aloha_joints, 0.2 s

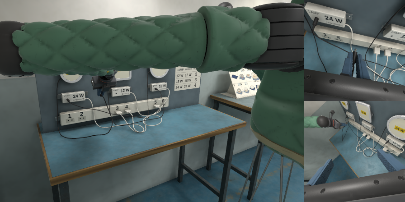R joints 55 34 -25 121 -98 90 11, 706 -102 524, 29 70 -66, 85 -50 -16, 110. L joints 83 64 -97 111 -134 54 62, 844 381 233, 66 -1 -75, -1 -100 1, 10. Torso joints 798. Camera -199 709 527, 81 -50 -30, -52 -86 3
[1.457, 1.125, -1.688, 1.931, -2.340, 0.936, 1.086, 0.10, 0.955, 0.596, -0.443, 2.107, -1.706, 1.575, 0.186, 1.00, 0.798]

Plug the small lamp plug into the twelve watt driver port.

[1.452, 1.036, -1.687, 1.924, -2.379, 0.993, 1.167, 0.00, 0.955, 0.596, -0.443, 2.108, -1.707, 1.575, 0.187, 1.00, 0.798]
